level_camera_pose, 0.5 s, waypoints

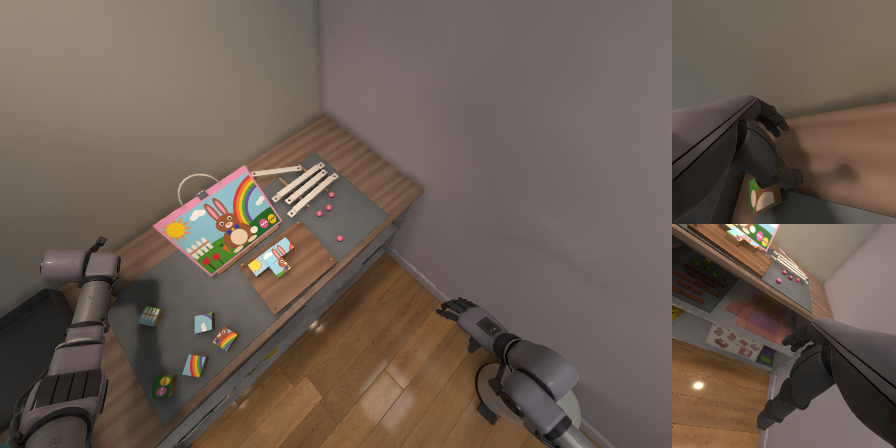R 331 736 34, 0 100 0, -50 0 87, 96, tips 15 -12 123, 26 105 124, 5 106 125, -16 106 122, -40 102 103. L -733 761 206, 0 100 0, 97 0 -26, 60, tips 15 -9 125, 24 -85 126, 5 -84 125, -11 -40 66, -27 -37 59. Base. Head 1 64. Camera 832, 0 90 43, 100 0 0
R583684259500600500450500587096t500500500i500500500m500500500r500500500l500500500 L317690301500600500597500474060t500500500i500500500m500500500r500500500l500500500 B500500500 E500500

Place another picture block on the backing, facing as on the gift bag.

R583684258500600500450500587096 L315691278500600500596500472060
